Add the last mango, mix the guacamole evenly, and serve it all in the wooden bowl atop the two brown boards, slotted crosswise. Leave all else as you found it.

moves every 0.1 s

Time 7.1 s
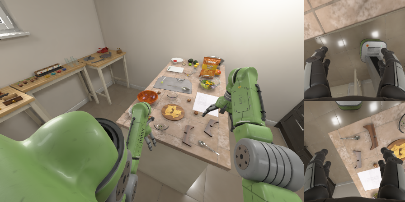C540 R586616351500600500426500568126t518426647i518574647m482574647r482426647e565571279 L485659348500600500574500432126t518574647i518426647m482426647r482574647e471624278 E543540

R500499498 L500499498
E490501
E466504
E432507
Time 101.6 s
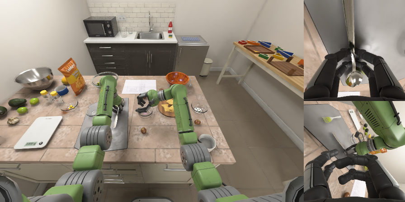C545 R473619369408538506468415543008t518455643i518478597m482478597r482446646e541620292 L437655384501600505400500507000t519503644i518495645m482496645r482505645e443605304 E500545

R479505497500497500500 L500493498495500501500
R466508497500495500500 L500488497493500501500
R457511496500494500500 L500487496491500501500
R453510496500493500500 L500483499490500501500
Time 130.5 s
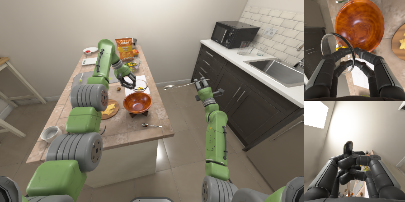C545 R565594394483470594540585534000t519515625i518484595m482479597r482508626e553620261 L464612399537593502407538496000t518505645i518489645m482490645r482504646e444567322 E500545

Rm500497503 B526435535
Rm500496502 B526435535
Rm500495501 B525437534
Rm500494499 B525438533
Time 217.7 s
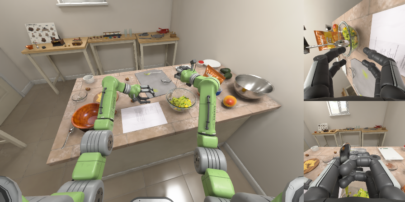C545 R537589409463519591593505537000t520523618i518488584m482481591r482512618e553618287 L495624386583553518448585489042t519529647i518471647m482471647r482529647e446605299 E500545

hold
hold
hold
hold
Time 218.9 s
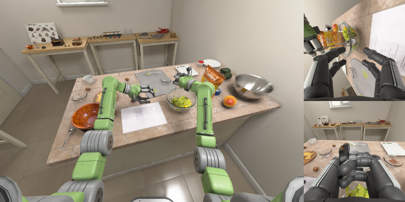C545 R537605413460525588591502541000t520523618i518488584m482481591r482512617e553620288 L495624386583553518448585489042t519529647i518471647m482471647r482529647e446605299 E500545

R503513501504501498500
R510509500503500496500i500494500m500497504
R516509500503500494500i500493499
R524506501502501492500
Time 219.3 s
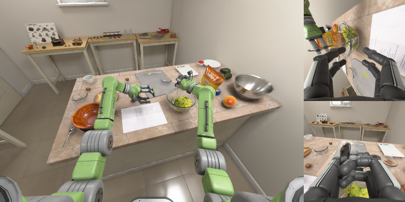C545 R542609414462524589591493540000t520523618i518488584m482481591r482512618e554622287 L495624386583553518448585489042t519529647i518471647m482471647r482529647e446605299 E500545

R529501502502501490500i500493499
R531491502501500492500m500498505
R529481501i500494499
R517466500
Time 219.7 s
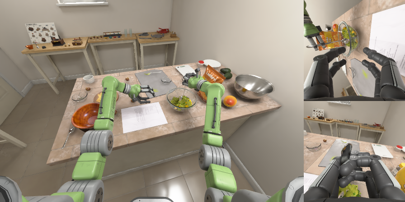C545 R554604415464526590591487540000t520524617i518489584m482480592r482510618e559620289 L495624386583553518448585489042t519529647i518471647m482471647r482529647e446605299 E500545

R502457499
R495458500501500496500
R495465503503500493500
R507479509504499491500m500497504
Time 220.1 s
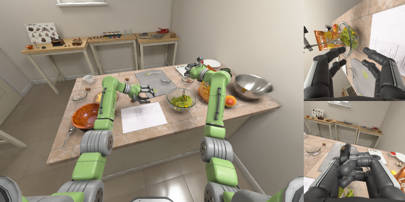C545 R553588417466525591590479539000t520523617i518488584m482481591r482511618e559612295 L495624386583553518448585489042t519529647i518471647m482471647r482529647e446605299 E500545

R518494511504499491500m500497503
R517517499504500493500m500496503
R509535486503500495500m500496502
R503537484500500498500e497526483 Le500498502
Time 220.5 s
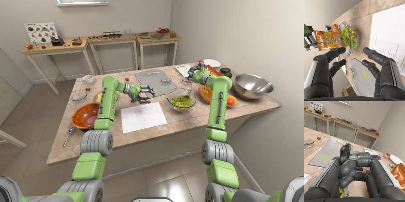C545 R559597416468524591587469539000t520524618i518488584m482481591r482511618e561615292 L494624386583553518448585489042t519529647i518471647m482471647r482529647e445605298 E500545

R500528491497501501500e499511495 Le500502503
R496524497496501503500m500498505
R493520500496500504500m500498504
R487517500496500505500i500493499m500497504
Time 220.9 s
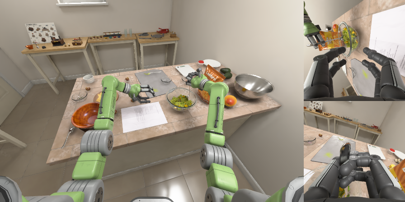C545 R557605415467528590588475540000t520523618i518488584m482481591r482512618e560619290 L495623387583553518448585489042t519529647i518471647m482471647r482529647e446605299 E500545

R481514500497500507500m500496503
R475510498498499510500m500495501r500509488
R471504496499500511500m500494500r500508489
R469493496500504509500
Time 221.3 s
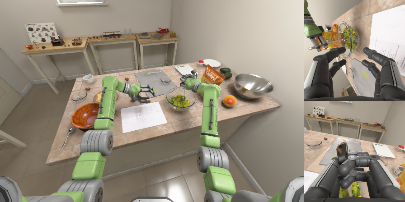C545 R547608414465527590591486540000t520521619i518487584m482484589r482514617e556620288 L494623386583553518448585489042t519529647i518471647m482471647r482529647e445605299 E500545

R471482497500507506500
R485468498500508504500i500494500m500495500
R504457499501508503500i500493499m500493499r500508489
R522459497500508499500i500493498m500493498r500509488
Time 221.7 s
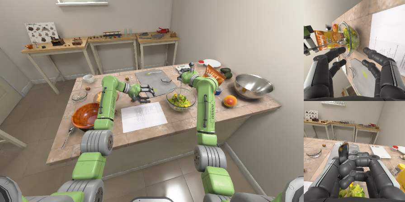C545 R545594414474526593595488530000t520522618i518487584m482482589r482513617e553617289 L495623386583553518448585489042t519529647i518471647m482471647r482529647e446605299 E500545

R536468495498507495500i500493498
R541482493497507490500m500493498
R540497490497506488500r500509487
R526511486498505490500
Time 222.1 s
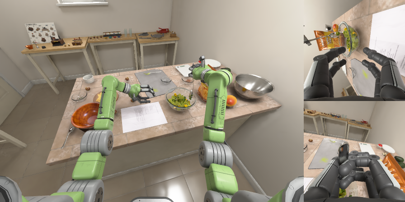C545 R562589411487532594595475521000t520522618i518487584m482481589r482513617e556612290 L495623386583553518448585489042t519529647i518471647m482471647r482529647e445605299 E500545

R510522485499504494500i500495501m500498505
R500530491500502498500i500493498
R497533500500500501500i500493499
R495531505501500503500i500493499m500498505
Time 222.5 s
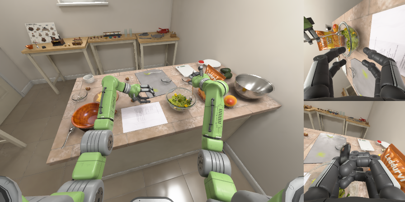C545 R562601409489532594595475519000t520524617i518488583m482481590r482512617e556619284 L495623386583553518448585489042t519529647i518471647m482471647r482529647e446605299 E500545

R493526507501500503500
R487519508501499504500
R481513509501499505500
R475509509502499508500i500494500
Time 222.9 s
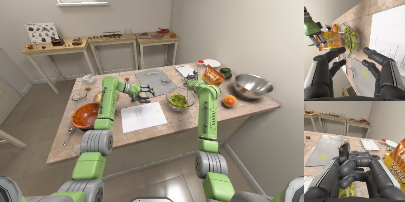C545 R556608413487529595596482519000t520523618i518487584m482482589r482514616e554622284 L495623387583553518448585489042t519529647i518471647m482471647r482529647e446605299 E500545

R472503509504499510500i500493498m500497503r500508488
R472493509503507508500m500495501r500507490
R476482508502515505500i500493498m500493498
R489467502502516503500m500493499r500506491
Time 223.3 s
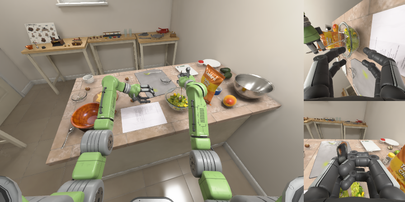C545 R547603416497526596599488506000t520522618i518487584m482484588r482515616e548620286 L494623386583553518448585489042t519529647i518471647m482471647r482529647e445605299 E500545

R504457495502515502500m500493498
R519458485499515500500
R529468477495515498500
R531483470491514495500i500494500m500498505
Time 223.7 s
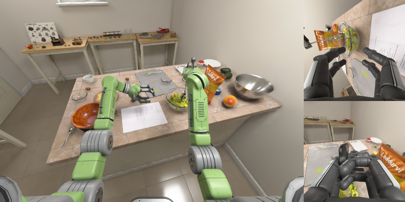C545 R557588410518530594598485486000t520522618i518487584m482482588r482514617e547614287 L495623386583553518448585489042t519529647i518471647m482471647r482529647e446605299 E500545

R527497467490513493500i500493498r500508489
R518512474492511494500
R510521484495508496500
R503529494m500497504r500508488
